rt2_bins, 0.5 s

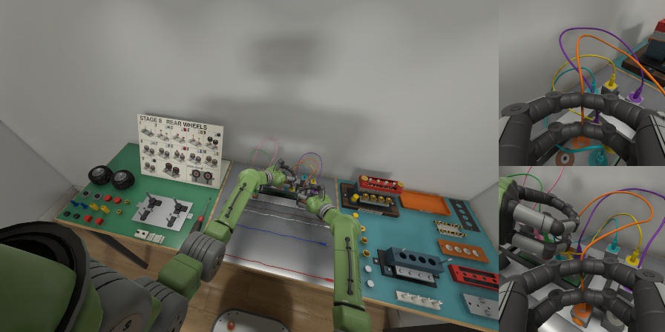R 613 -111 947, 78 43 -45, 48 -88 0, 0, tips 18 -5 132, 18 6 132, -18 7 131, -18 -6 131. L 692 -52 949, 62 -64 -45, -72 -70 0, 0, tips 18 5 132, 18 -6 133, -18 -6 132, -18 7 132. Base. Camera 105 17 1632, 65 14 -75, 21 -98 0

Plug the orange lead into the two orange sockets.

0 126 128 121 128 128 128 255 128 122 132 128 136 134 128 136 133 128 120 134 126 128 121 128 128 128 255 128 126 126 128 131 126 128 131 125 128 125 125 128 128 128
